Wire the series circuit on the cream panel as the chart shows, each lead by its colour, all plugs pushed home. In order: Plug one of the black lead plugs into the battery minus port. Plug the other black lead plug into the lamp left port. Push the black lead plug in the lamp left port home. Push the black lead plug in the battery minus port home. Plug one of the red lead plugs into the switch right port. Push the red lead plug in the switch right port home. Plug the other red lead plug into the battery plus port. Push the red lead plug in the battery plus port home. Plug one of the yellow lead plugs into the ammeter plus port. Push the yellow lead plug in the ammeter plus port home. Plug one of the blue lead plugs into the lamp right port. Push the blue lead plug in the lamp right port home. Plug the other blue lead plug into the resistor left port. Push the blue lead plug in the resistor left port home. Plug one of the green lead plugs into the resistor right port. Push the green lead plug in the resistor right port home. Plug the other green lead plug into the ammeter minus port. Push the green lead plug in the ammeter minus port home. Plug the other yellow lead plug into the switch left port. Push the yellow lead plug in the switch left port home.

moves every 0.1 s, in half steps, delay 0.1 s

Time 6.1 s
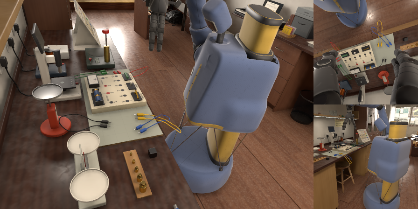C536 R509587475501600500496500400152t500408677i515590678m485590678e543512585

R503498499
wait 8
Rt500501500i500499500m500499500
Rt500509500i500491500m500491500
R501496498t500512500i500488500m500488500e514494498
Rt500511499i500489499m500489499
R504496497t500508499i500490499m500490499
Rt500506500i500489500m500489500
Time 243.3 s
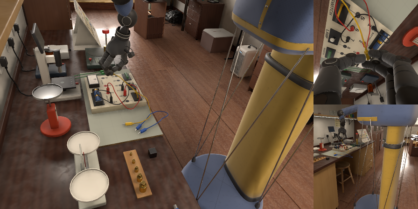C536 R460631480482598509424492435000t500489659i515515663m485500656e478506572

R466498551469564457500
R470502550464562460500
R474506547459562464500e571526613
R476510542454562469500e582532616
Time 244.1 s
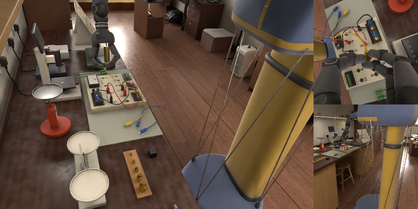C536 R452638494510587451403519514000t500489659i515515663m485500657e508519614

R505530509458556499500e601544580
R505528505461556502500e595544567
R506530500464554506500e585542553
R506536498465554510500e573544538
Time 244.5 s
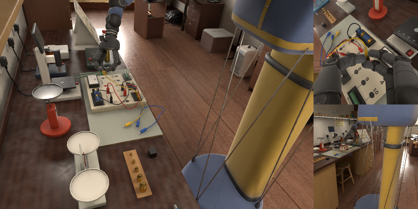C536 R452644495487571431414527543000t500489659i515515662m485500657e526527627

R507540496474542509500e553546521
R506540498485524506500e528538505
R503530495
R501516496
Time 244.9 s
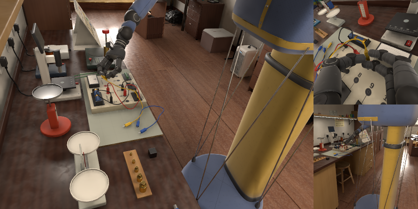C536 R452652494471562427423530556000t500489659i515515663m485500657e532534628

hold
hold
hold
R504496499
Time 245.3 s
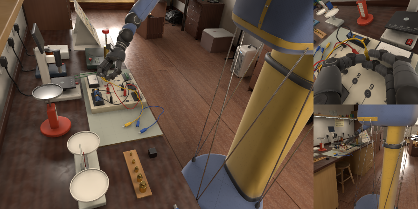C536 R452653494471562427423529556000t500489659i515515663m485500657e532535628

hold
R504496499
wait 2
Rt500514492i500476483m500494496
hold
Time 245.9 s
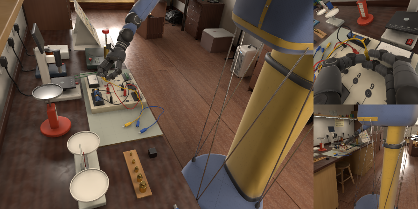C536 R452653494471562427423529556000t500489659i515515663m485500657e532535629

hold
R499500496500502508500
R498504492498504517500
R497508490498506521500
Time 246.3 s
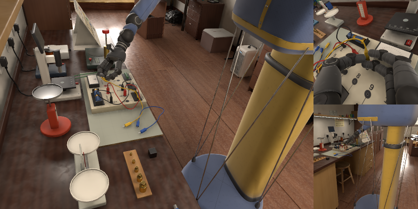C536 R452654494467560427422525557000t500488660i515514662m485500657e533536628

R497508490498506523500
R497510490500506523500
R497508490500506521500
R498504492499504513500
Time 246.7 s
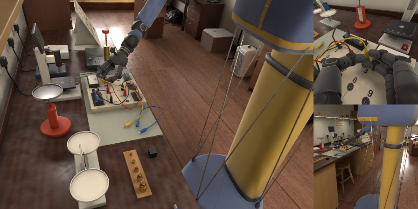C536 R450656492455554428421514560000t500488660i515514662m485500657e535541627

R501500498500502506500
hold
hold
R501500498
